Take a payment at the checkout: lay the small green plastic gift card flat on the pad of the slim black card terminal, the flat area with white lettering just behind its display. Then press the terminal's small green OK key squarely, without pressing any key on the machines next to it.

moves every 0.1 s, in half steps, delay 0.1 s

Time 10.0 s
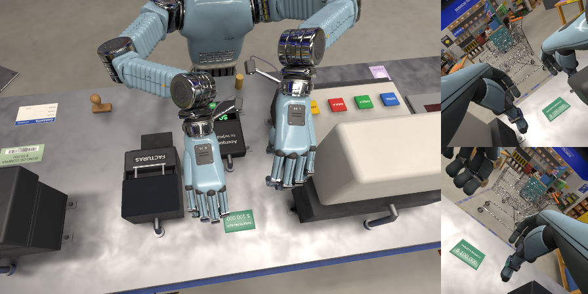C564 R502640290500600500517500401059t516551628i525626627m506626627r489628622l472631606e439617375 L532626304491600499500501600054t516447628i525377627m506376627r489375622l473372606e580596404

R538582456e541538486 L502560458498504504500e495530477
R531582463e534536490 L503560457498504504500m500499500
R525576472 L505558456498504504500
R517566482 L505556459498504504500
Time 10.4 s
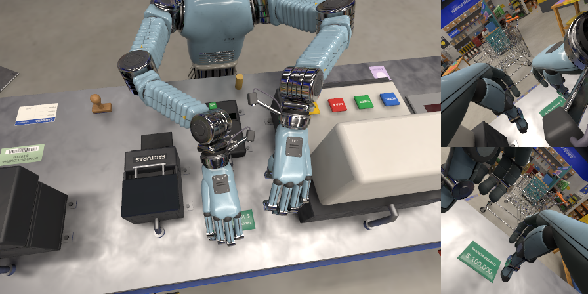C564 R510657281500600499518499402058t516551628i525626627m506626627r489628622l472631606e449625372 L533639294488599499503501600054t516446628i525376627m506376627r489375622l473372606e578604398

R510552489 L506550465498504501500
R506534494 L505540471498504501500
R503520498499498498500 L504530476
R500510500 L503522486498502501500
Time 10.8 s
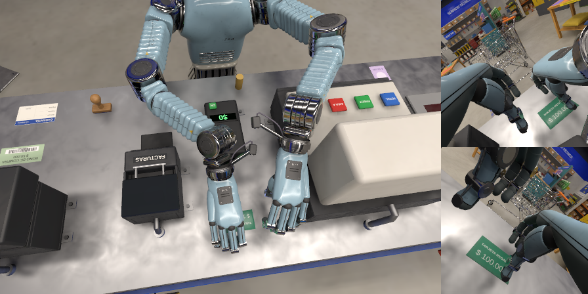C564 R512668279500600498518498402058t516551628i525626627m506626627r489628622l472631606e452632371 L534649286487599499507502600054t516446628i525376627m506375627r489375622l473372606e575612393

L500512493
L501504497
L500500500
hold
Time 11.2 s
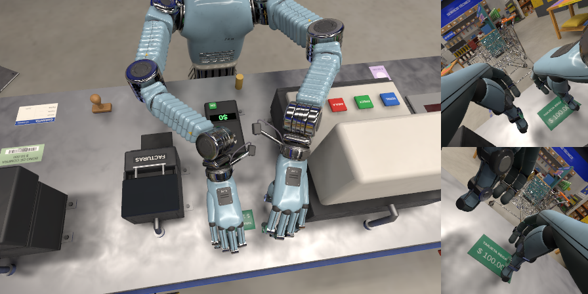C564 R512669278501600498518498402058t516551628i525626627m506626627r489628622l472631606e452633371 L534652285486599498508503600054t516446628i525376627m506375627r489375622l473372606e574615392

hold
hold
hold
R501498502 L501498502
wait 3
R498504501
R497514502500498500500
R497522502500496500500 L498498501
